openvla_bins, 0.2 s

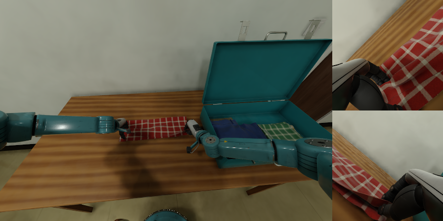R 120 111 688, -19 32 93, -17 -94 29, 0, tips 14 37 125, 22 49 125, 3 48 126. L -240 130 682, 1 74 68, 8 68 -73, 47, tips 15 -16 124, 21 -79 125, 4 -79 125. Base. Head 0 46. Camera 596, 0 -70 -71

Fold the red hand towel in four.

128 128 128 128 128 128 1 128 128 128 128 128 128 128 128 128 129 130 127 128 128 128 175 128 128 127 128 125 127 128 125 127 128 128 128 128 128
